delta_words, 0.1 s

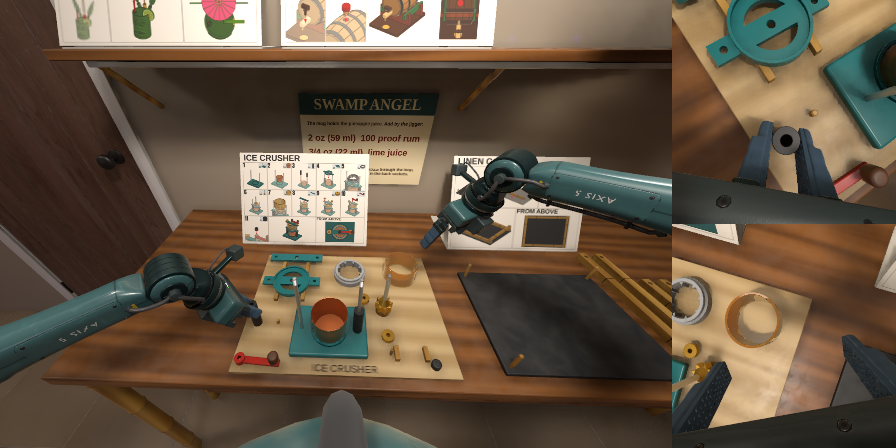R 256 367 437, -18 94 30, 88 1 47, 105. L -189 479 315, 34 88 32, 69 0 -73, 21. Base. Camera 552, 0 61 80, 100 0 0

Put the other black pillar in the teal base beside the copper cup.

L up 11 close 20 B500500500
